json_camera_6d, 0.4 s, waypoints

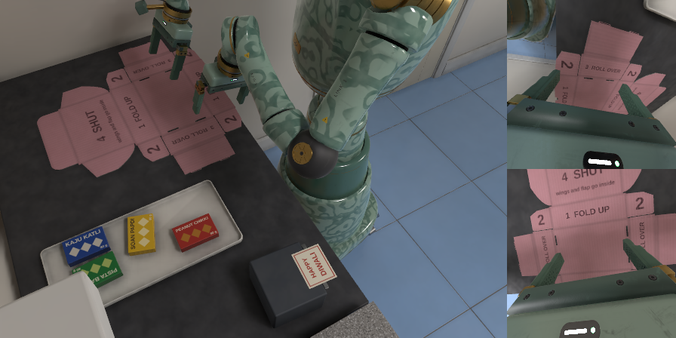R -231 -276 1138, -34 73 59, -55 -67 50, 110. L -83 -159 1065, -27 53 80, -85 26 -46, 110. Base. Camera 880, 0 -59 -81
{"right": {"position": [-0.231, -0.276, 1.138], "rotation": [-0.761, 0.156, -0.630, -0.551, -0.669, 0.499], "gripper": 0.110}, "left": {"position": [-0.083, -0.159, 1.065], "rotation": [0.459, 0.805, -0.377, -0.845, 0.264, -0.465], "gripper": 0.110}, "base": [0.000, 0.000, 0.000]}

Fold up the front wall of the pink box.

{"right": {"position": [-0.230, -0.276, 1.138], "rotation": [-0.760, 0.156, -0.630, -0.551, -0.670, 0.498], "gripper": 0.110}, "left": {"position": [-0.082, -0.159, 1.064], "rotation": [0.459, 0.804, -0.378, -0.845, 0.263, -0.466], "gripper": 0.110}, "base": [0.016, 0.009, -0.091]}
